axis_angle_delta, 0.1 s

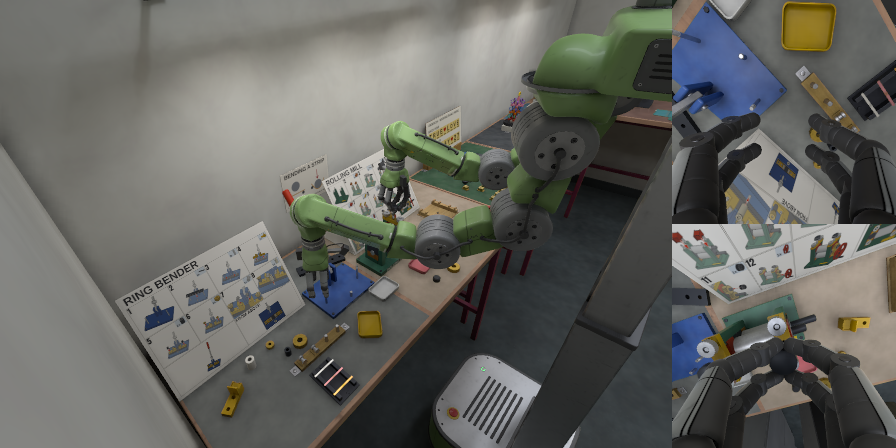R 529 36 199, 0 0 -100, -29 -96 0, 0, tips 19 -8 145, 18 8 145, -18 7 144, -18 -8 145. L 488 433 148, 0 -1 -100, -72 70 -1, 49, tips 19 33 147, 18 -32 146, -18 -32 146, -18 32 146. Base. Camera -63 849 841, 61 -55 -58, -71 -71 -7

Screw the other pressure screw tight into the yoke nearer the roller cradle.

right position: 0.0 0.0 -0.5; rotation: -0.01 0.01 1.00 7.1; thumb: -0.1 0.4 -0.3; index: 0.0 -1.0 -0.4; middle: 0.0 -0.7 -0.3; ring: 0.0 0.9 -0.4
left position: 0.0 0.0 0.0; gripper: 4.9; index: 0.0 0.0 0.0; middle: 0.0 0.0 0.0; ring: 0.0 0.0 0.0
